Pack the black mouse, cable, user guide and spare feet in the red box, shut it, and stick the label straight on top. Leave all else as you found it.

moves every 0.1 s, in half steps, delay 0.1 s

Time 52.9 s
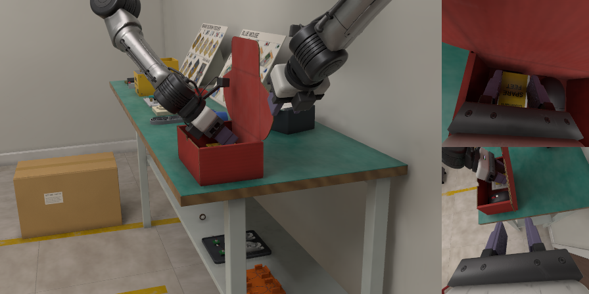C517 R531552495478564573596500529036e579462421 L506587555568570521530500405048e434503596

L499512498
L500506500501500502510
hold
hold
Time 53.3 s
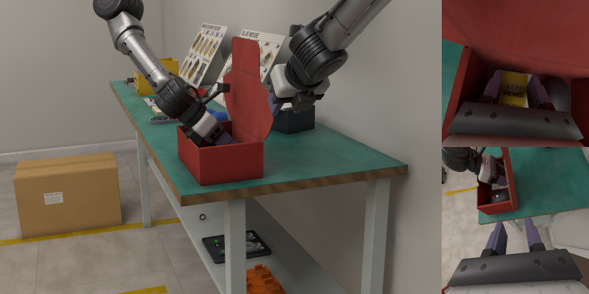C517 R531552495478564573596500529036e579462421 L505590555568571521530500405048e436505595

L500500500
hold
hold
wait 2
L500476500
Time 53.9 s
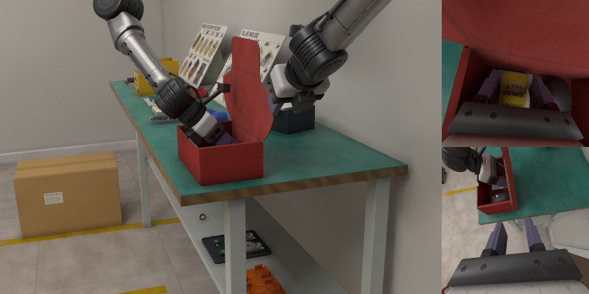C517 R531552495478564573596500529036e579462421 L505590555567571521530500405058e436505595

L498450501
L492426503500502500500
R500500500 L490414510499506498500
L479424532499518498500
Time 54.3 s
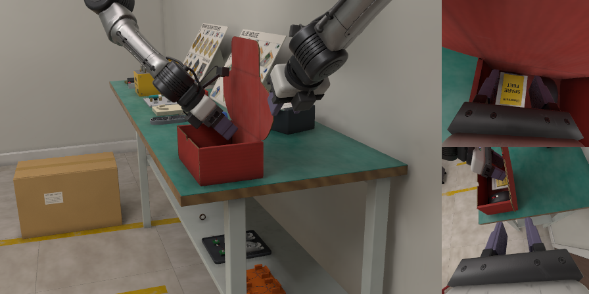C517 R532552495478564573596500529036e579462421 L504575556568571520528500404058e427498598

L466444554499530498500
L462456568500536497500
L462464568500536497478
L469470565499536496500e498462626
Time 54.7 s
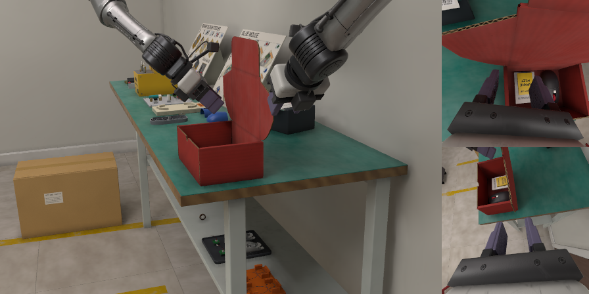C517 R532552495478564573596500529036e579462421 L497564569571570502504499400058e419489621

L477474564498538497500e511464624
L491478566499538498500
L498482562500536497500
L509486559500536497500
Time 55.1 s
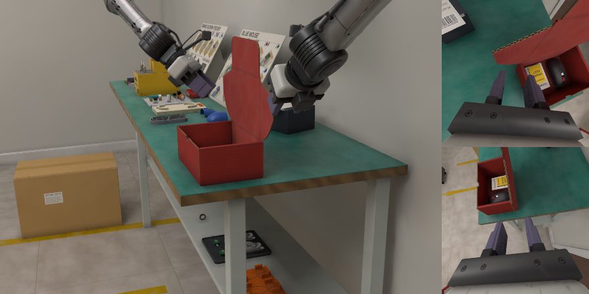C517 R531552495478564573596500529036e579462421 L494559583570569481476498403036e423481647

L516488556499536498500
L522490551499536498500
L521492542499536498500
L520492532498536497500
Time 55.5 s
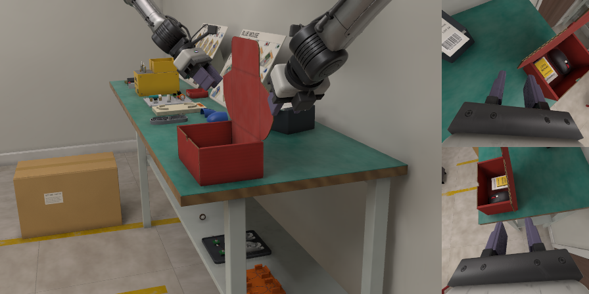C517 R532552495478564573596500529036e579462421 L498557594563568462450498413036e432475665

L521492524498538497500
L520492515499538498500
L517492509499536498500
L512492506499536498500
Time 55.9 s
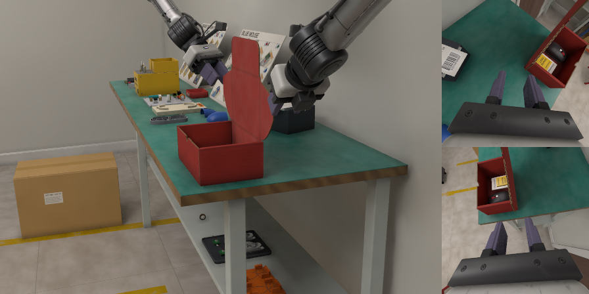C517 R532552495478564573596500529036e579462421 L502555597551566445428498431036e445472677

L505492503499536498500
L500492503499536498500
L494494502499536498500
L491494502499534498500
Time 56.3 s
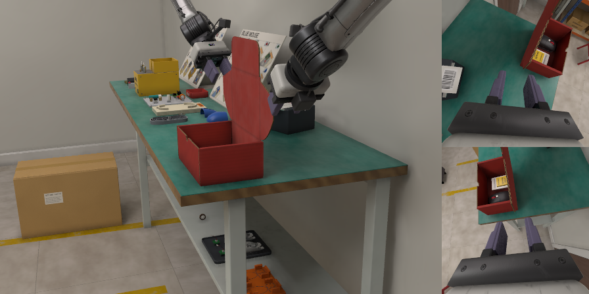C517 R532552495478564573596500529036e579462421 L502553598538565434413499450036e457471684

L488496501499530498500
L488496501499524498500
L491498502500516500500
L496498501500508500500
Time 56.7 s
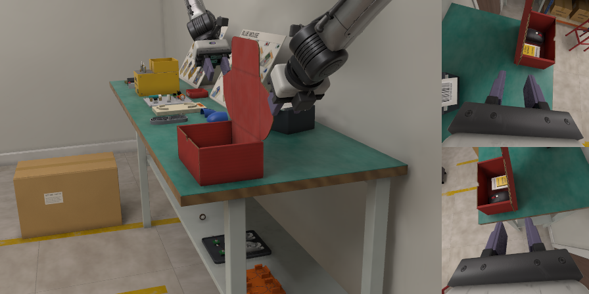C517 R532552495478564573596500529036e579462421 L500552598524564427405500468036e471468690

L500500500
hold
hold
L500500500
hold
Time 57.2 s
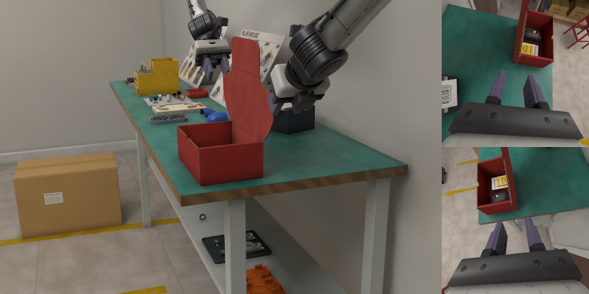C517 R532552495478564573596500529036e579462421 L500552599523564427404500470036e473467691

R500500503 L500500497
R494500518 L505500483
R489500534 L510502464
R485508545 L514510453
R487520548e500548523 L516520452
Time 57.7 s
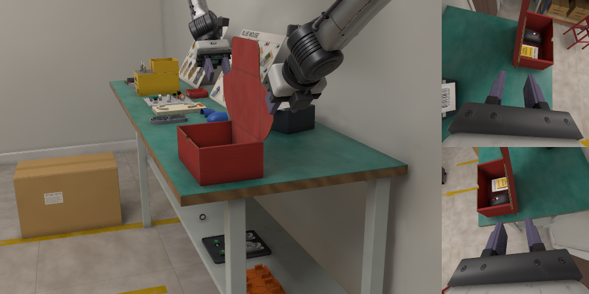C517 R530553501478564573596500529036e577466423 L501553593523564427405500470036e478473689

R487528545 L514528456
R488530540 L513530462
R489524529 L509524470
R494516518 L505516481
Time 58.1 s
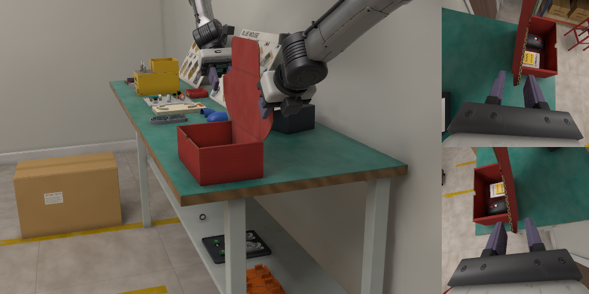C517 R527559510478564573596500529036e577477429 L504559584523564427404500470036e483483683

R497508510 L503508490
hold
L500500500
R500500500500498500464 L500500500500500500464
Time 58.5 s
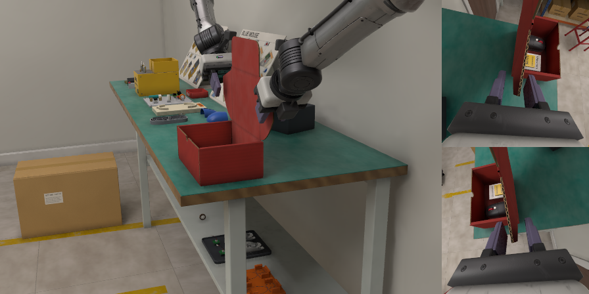C517 R527560512478564573596500529036e577478430 L505560582523564427405500470036e484484683

hold
R500500500500500500500
hold
hold
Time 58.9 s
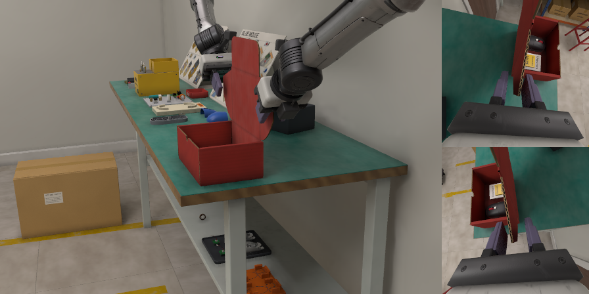C517 R526560512477564573595500530030e577478430 L505560582523564427405500470023e483484683

hold
hold
hold
R500500500500502500500
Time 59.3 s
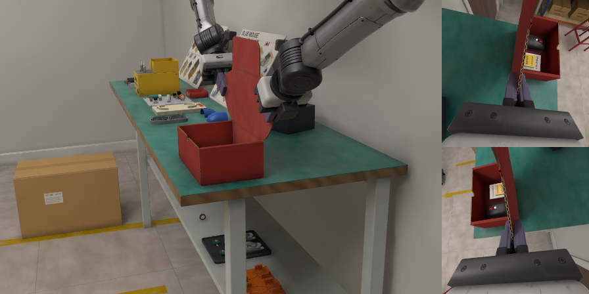C517 R526560512477564573595500530002e577478430 L505560582523564427405500470003e484484683

R497500500500510500500 L496500498500490500500
R492500499500520500500 L492500496500480500500e428506483
R486500498500528500500 L484500492500472500500e402508473
R483500498500534500500 L484500492500466500500e394508466
